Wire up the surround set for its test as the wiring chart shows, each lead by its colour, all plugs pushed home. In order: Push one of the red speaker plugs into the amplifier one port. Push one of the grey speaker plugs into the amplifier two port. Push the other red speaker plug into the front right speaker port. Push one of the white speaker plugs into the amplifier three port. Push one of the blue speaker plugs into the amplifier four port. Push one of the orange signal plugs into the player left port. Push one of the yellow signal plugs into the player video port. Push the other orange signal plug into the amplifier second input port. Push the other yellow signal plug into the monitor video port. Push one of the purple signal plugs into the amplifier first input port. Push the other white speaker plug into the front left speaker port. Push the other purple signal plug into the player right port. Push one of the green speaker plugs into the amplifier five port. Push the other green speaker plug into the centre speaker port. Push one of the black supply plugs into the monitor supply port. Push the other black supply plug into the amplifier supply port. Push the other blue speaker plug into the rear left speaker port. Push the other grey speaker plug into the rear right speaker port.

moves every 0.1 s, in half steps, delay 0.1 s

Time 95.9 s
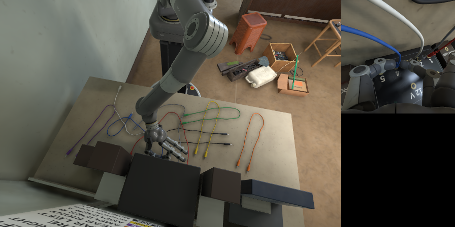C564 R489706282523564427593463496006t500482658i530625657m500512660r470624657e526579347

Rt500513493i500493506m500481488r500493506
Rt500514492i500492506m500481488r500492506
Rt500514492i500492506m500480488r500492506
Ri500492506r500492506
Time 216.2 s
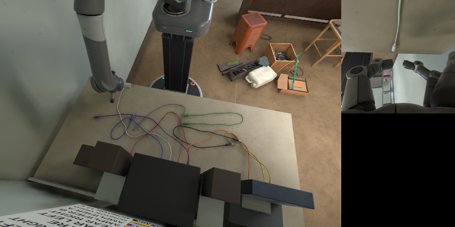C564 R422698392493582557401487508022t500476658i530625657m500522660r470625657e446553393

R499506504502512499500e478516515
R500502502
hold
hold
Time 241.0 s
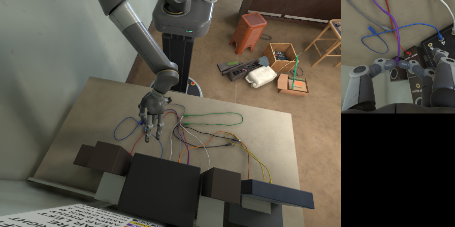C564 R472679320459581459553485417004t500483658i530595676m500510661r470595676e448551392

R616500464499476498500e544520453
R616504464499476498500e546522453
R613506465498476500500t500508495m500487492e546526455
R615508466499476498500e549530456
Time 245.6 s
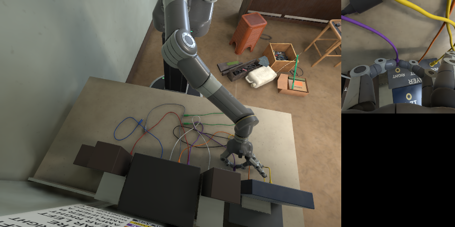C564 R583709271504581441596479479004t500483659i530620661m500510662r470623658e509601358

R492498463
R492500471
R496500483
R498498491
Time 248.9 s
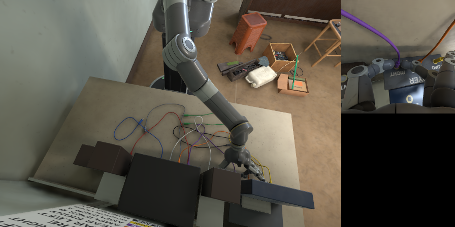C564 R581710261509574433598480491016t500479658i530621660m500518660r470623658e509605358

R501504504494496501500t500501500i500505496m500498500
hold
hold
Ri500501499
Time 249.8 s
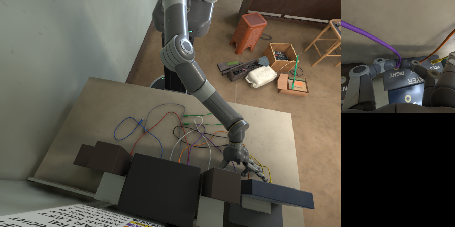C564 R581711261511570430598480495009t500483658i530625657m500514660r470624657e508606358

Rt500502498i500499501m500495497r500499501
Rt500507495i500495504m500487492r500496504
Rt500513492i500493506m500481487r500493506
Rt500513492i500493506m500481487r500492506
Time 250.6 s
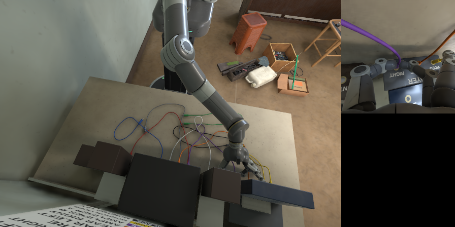C564 R581711261511570430598480495003t500485657i530614666m500510659r470614665e508606358

Ri500492505r500492505
Ri500493504r500492505
Ri500493504r500492505
R500498498t500514492i500494503m500479487r500492504
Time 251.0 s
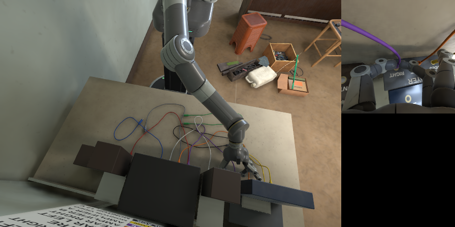C564 R581711261511570430598480495002t500485657i530605671m500510659r470604672e508606358

R501498496
R500498492i500496502r500496502
R497496487
R496496483i500496501r500498501
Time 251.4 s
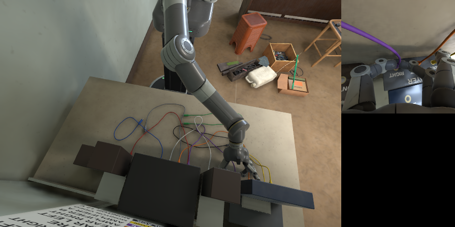C564 R581711261511571430598480495002t500485657i530599675m500510659r470597675e508606358

R495494478
R493494478
R493494476
R494494482
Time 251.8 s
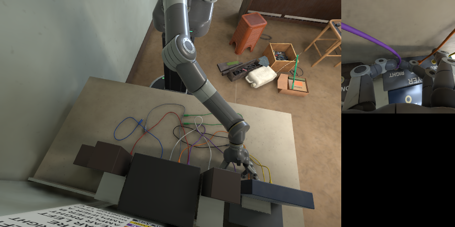C564 R581710260511571430598479495002t500485657i530595676m500510659r470595676e509606358

R494492482
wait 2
R494494484t500512493i500503499m500482489r500503499
R495494486t500504497i500514493m500493495r500514492
R496498491t500495501i500518490m500506500r500524486
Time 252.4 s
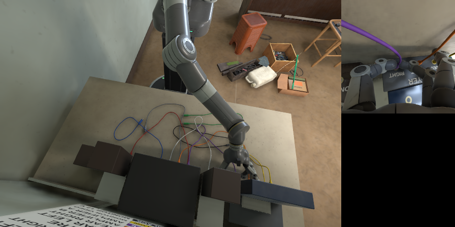C564 R581711259512571430598479495002t500485657i530595676m500511659r470595676e509606358

R497500495t500491502i500522486m500511502r500519488
R498498501t500491502i500519487m500512502r500516489e492506500
R498496508t500493501i500512491m500510502r500505495e490500500
R498488516t500497500i500506495m500503501r500506495e484486500
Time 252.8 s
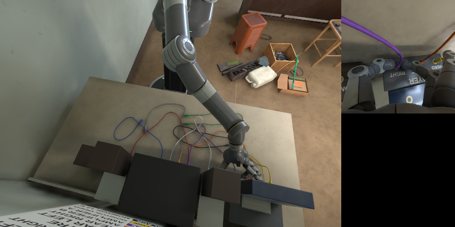C564 R581710259511570430598480495018t500478658i530619662m500519660r470616664e508606358

R497476522t500500499m500499500r500505496
R487472536t500501500
R478466548r500505496
R467460560502504500500r500503497e444456503
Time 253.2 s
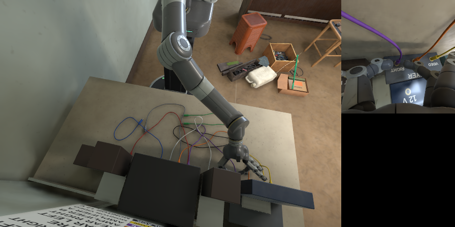C564 R580706264511570430598480495023t500476657i530624657m500522660r470621660e503602358

R461452567502512500500
R457438568504522501500r500503498
R455428567506534501500r500504496e482434506
R453428567506546501500r500503497e501434506
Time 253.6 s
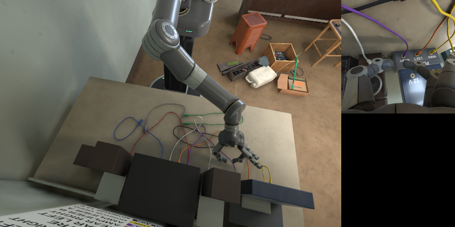C564 R571695279506571430597479487022t500477658i530625657m500522660r470622660e492590359

R449436568507554504500e515438506
R446450570507558504500
R446464571508560502500
R444478571508560502500
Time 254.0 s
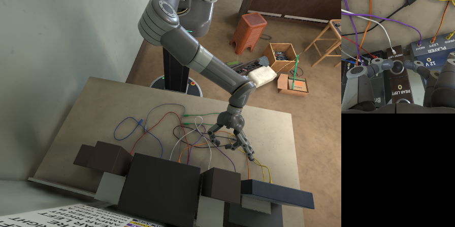C564 R560681294481574436585480452022t500477658i530625657m500522660r470625656e493576361

R444490573510560502500e536466504
R444504573510560500500e530478503
R442518571508560500500e526484502
R442532571506560499500e521496499
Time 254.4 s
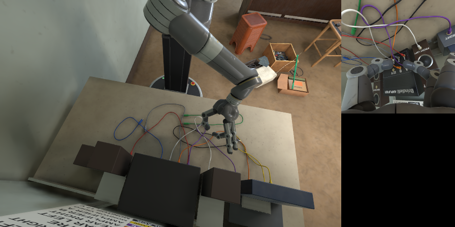C564 R547679310457578454556483419022t500477658i530625657m500522660r470625656e498568362

R445544569507560497500e511508496
R448556562507554497500e501520494
R455562553505546497500e500532492
R466558539505534497500
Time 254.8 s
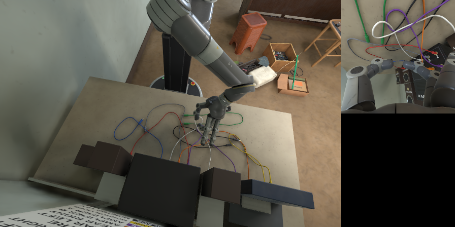C564 R534688326444580478517486403022t500477658i530625657m500522660r470625656e500569361

R479548528504522499500
R486532517502514500500
R494518509500506498500
R497506503500502498500
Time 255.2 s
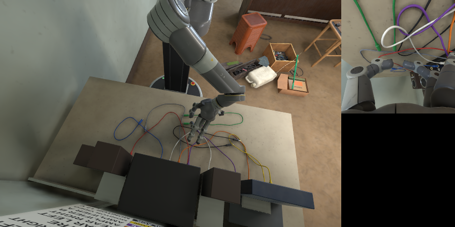C564 R528699333442581491498488401022t500477658i530625657m500522660r470625656e500575360

hold
hold
hold
R499492504500498500500
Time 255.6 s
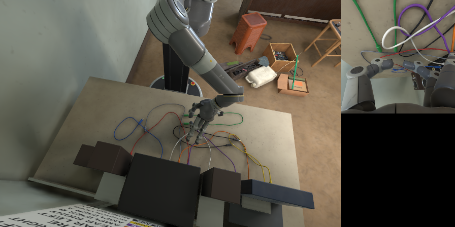C564 R528699333442581492497488401022t500477658i530625657m500522660r470625656e499575360

R499486512500494500500
R501482531500486500500
R499482549500478500500e488476507
R497498555500476500500e491490504
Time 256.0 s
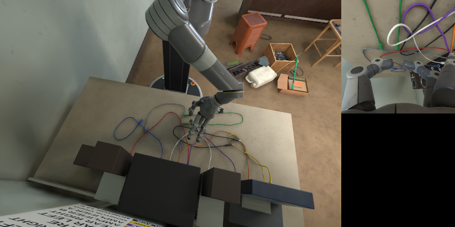C564 R528697335443581490501488401022t500477658i530625657m500522660r470625656e499572361

R498514551500478500500e498504500
R500520533500486500500
R501514515500494500500
R499508506
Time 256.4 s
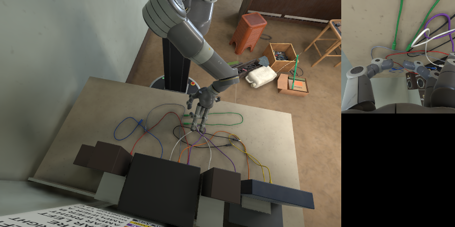C564 R528698346446581479518487403022t500477658i530625657m500522660r470625656e497571361

R500502502
hold
hold
R498508500500504500500
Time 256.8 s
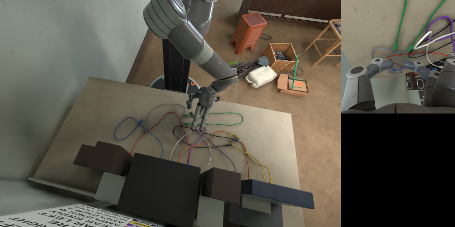C564 R528699347446581479519487403022t500477658i530625657m500522660r470625656e498572361

R496520499500510500500
R492538498502518500500
R492552498502522500500e509548490
R495550497500516500500e502544492
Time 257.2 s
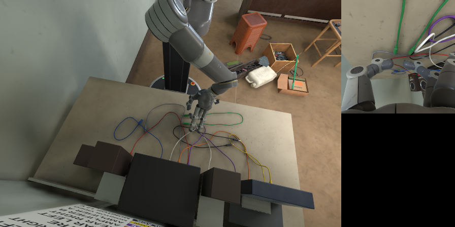C564 R527704347444581484511488401022t500477658i530625657m500522660r470625656e499575360

R496538499498508500500e503534495
R498522500498504500500
R500512502
hold
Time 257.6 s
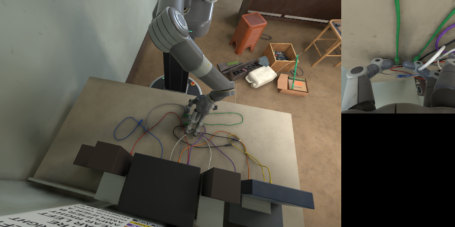C564 R526713346443581489503488401022t500477658i530625657m500522660r470625656e500583359

hold
hold
hold
R500504498t500505500m500495500
R502508499
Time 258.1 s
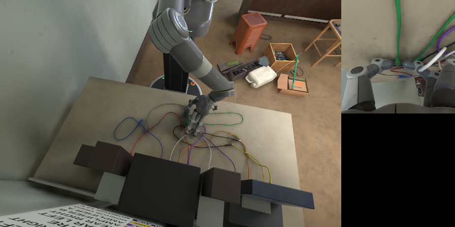C564 R526713347443581488503488401021t500477658i530625657m500521660r470625656e500584359

R502508499m500495500
R500508498500500500500m500495500
Rt500502501m500495500
Rt500502501m500495500
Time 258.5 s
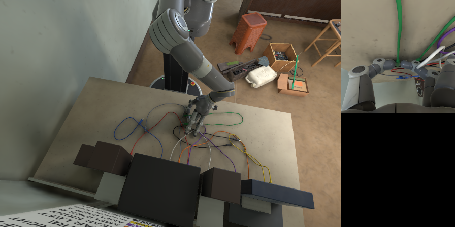C564 R527714347443581489503488401011t500481657i530625657m500515660r470625656e500584358

Rt500503501m500495500
R499506496t500503501m500495500
Rt500499501m500499500
Rt500502499i500498501m500494496r500497503
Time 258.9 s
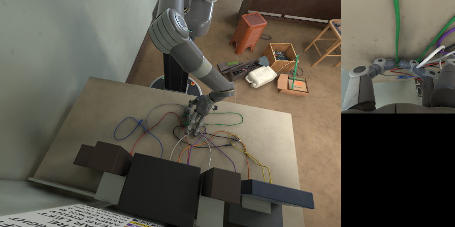C564 R527714347443581489503488401005t500483657i530625657m500511661r470625656e500584358

Rt500503499i500496503m500493496r500494505
Rt500504499i500496504m500492496r500493506
Rt500505499i500498502m500492496
Rm500491495r500494505
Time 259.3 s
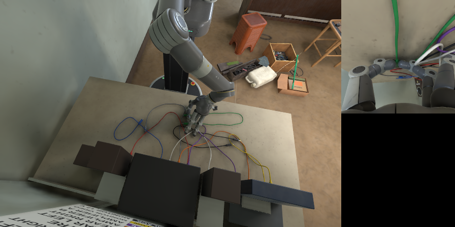C564 R527714347443581489503488401005t500482657i530620661m500510660r470619661e500584358

R498504500t500506498i500497502r500494504
R499500498m500490494
R499494498
R500484500t500507497i500494504m500488493r500496503
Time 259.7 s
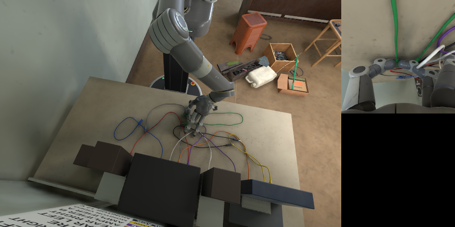C564 R527714346443581488503488401005t500483657i530618662m500510660r470613666e500584358

R500470502i500492506m500487493r500494504
R500460502i500492505m500489494r500492505e490468506
R500452500i500492505r500492505e488464507
R500450500i500492505m500488492r500492505
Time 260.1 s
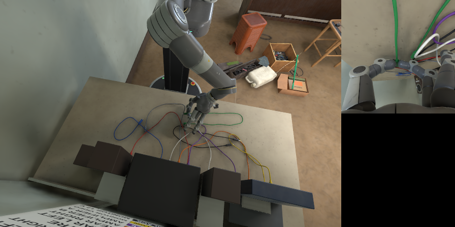C564 R526706346443581488503488401005t500483658i530610668m500510661r470606670e499579359

R500464500i500492505m500489494r500492504
R500480500i500492505
R500492500i500493504
Rm500489493r500497501
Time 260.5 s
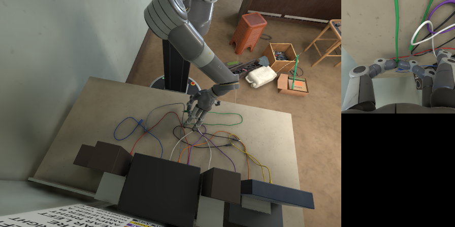C564 R527700346443581488503488401004t500483658i530601674m500510661r470597675e498572361

hold
hold
R502500500501498494500
R506500501501498486500
R512500501500498475500i500499500m500487492
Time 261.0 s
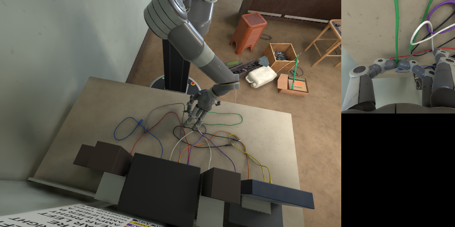C564 R527700346444582489503488401004t500483658i530598675m500510661r470595676e497572361

R518502500500496465500m500488493e409504518
R518502500501496459500t500508496i500499500m500486492e389516525
R516502502501496459500t500509495i500498500m500484490
R514500501501496469500t500511494m500482488
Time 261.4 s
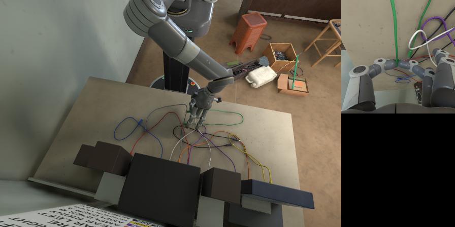C564 R531700346465593488503488401004t500483658i530596676m500510661r470595676e480573364

R510500500500498482500t500512493m500480487
R506502499500500490500t500513492m500478485
R502500500499500496500t500513493i500500501m500479486r500499501
Rt500509495i500498501m500484490r500497501
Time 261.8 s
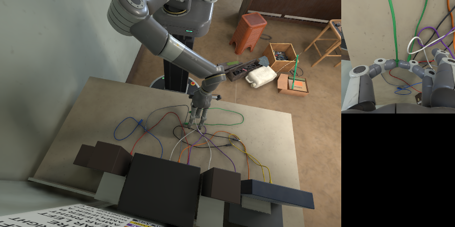C564 R534700346480597488503488401004t500483658i530594676m500510661r470595676e468575368

Rt500507496m500489493
R500500500500500498500r500498501
R500500500499498494500i500501500r500501500
R500496502498494489500
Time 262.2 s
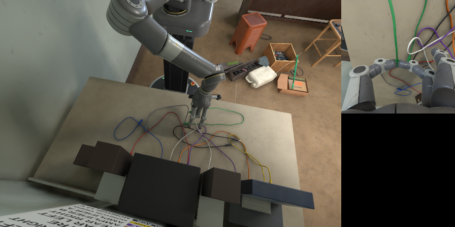C564 R534700347481597488503488401004t500483658i530592677m500510661r470592677e468575369

R501492502497488479500
R504488501495482470500m500487492r500501500e408530550
R504488501496480464500t500509495m500485490e399542562
R504488501497478462500t500510494m500483489e398546573
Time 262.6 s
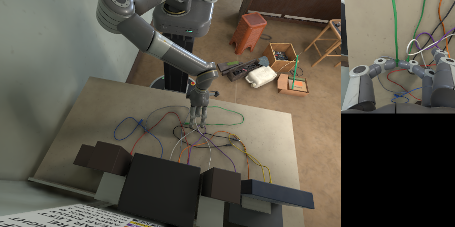C564 R535699347497599484509485402004t500483658i530594677m500510661r470594677e455578375

R504488499499478463500t500511493m500481487e408548575
R504488499498480465500t500513493m500479486e423550572
R502490499498486473500t500514492m500477484e446536555
R500496500500490484500e469524534
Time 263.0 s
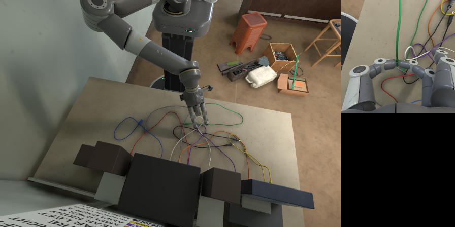C564 R536696347526596485521479404004t500483658i530594677m500510661r470595677e436588390

hold
R502500500
Rt500513492m500479485r500499500
Rt500509495i500498500m500484490r500498500
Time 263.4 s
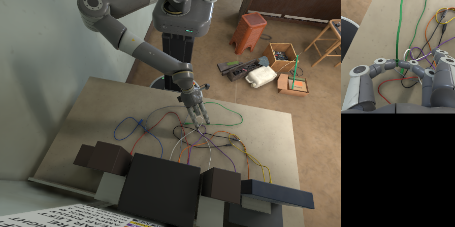C564 R537695347533593486523478405004t500483658i530594677m500510661r470595677e432590394

R498500500t500506497i500498501m500488493
R495494497500498500500i500499500
R490486491497494503500i500501500r500501500
R476470480493488511500t500507496
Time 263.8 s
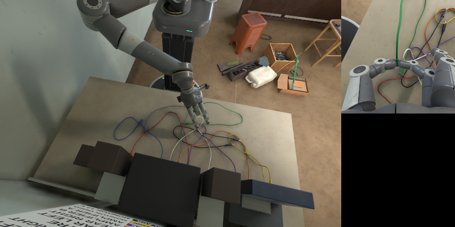C564 R536694346533593486524478406004t500483658i530592677m500510661r470592677e432590395

R460458470492480517500e506450501
R444456458486474523500i500501499m500487492r500501500e503448507
R433460451481468526500e502450511
R430468448478466525500t500509495m500485491e496462518
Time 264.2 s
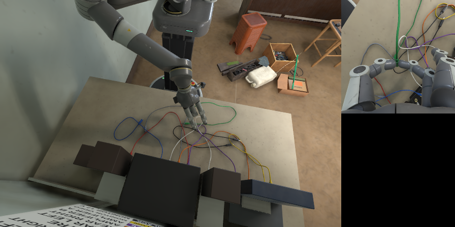C564 R526686339522596482543474414004t500483658i530593677m500510661r470594677e432580395

R428480448476466525500t500510494m500483489e489480522
R426492448474468523500t500512493m500481487e479498530
R426502448473468520500t500513492m500479485e471514536
R426512449469468517500t500514491m500477484e468532542
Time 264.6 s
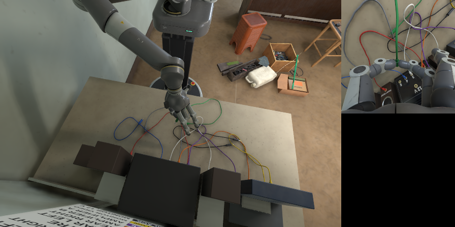C564 R509682327511594468568470434004t500483658i530594676m500510661r470595677e430576401

R426520449468468515500e461546550
R426534449466468513500e463560553
R426546449467470511500e471540544
R435556452470474505500e486522523
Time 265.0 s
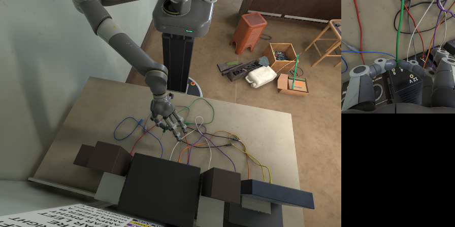C564 R493688315512586450585465461004t500483658i530594676m500510661r470595677e422584411

R447560455475480502500e498512501
R462554454484486500500e509508480
R474544453490492500500e519506463
R485534457e522502460
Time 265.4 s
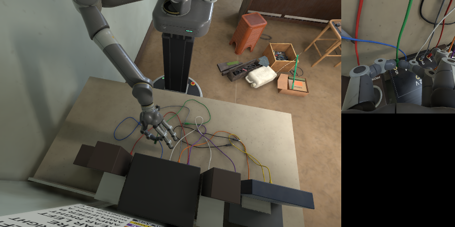C564 R482699304518577439590463479004t500483658i530594676m500510661r470595677e422587410

R492524465e524494460
R495514478
R496506489t500513492m500479486r500499500
R497502495t500511493i500499501m500481487
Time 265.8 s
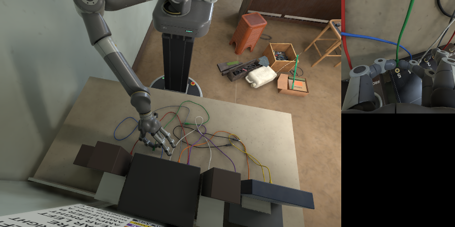C564 R480704297518576438590462480004t500483658i530594676m500510661r470595677e427586402

R500500498t500508495i500497501m500486491r500498501
Rt500507496i500498501m500489493r500499500
Ri500500501
Ri500508497r500509496
Ri500514493r500514493
